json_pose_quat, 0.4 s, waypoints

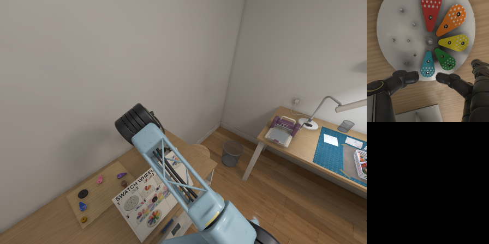R 785 237 841, 3 -8 -100, 35 -93 9, 33, tips 0 -30 158, 30 103 173, 0 27 160, -30 102 173. Base. Camera 25 188 1756, 77 -15 -63, -19 -98 0
{"arm": {"position": [0.785, 0.237, 0.841], "rotation": [0.043, 0.983, 0.179, 0.010], "gripper": 0.033, "thumb": [0.000, -0.030, 0.158], "index": [0.030, 0.103, 0.173], "middle": [0.000, 0.027, 0.160], "ring": [-0.030, 0.102, 0.173]}, "base": [0.000, 0.000, 0.000]}

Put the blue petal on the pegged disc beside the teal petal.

{"arm": {"position": [0.748, 0.293, 0.867], "rotation": [0.041, 0.978, 0.202, 0.009], "gripper": 0.043, "thumb": [0.000, -0.033, 0.158], "index": [0.030, 0.124, 0.158], "middle": [0.000, 0.032, 0.160], "ring": [-0.030, 0.123, 0.158]}}
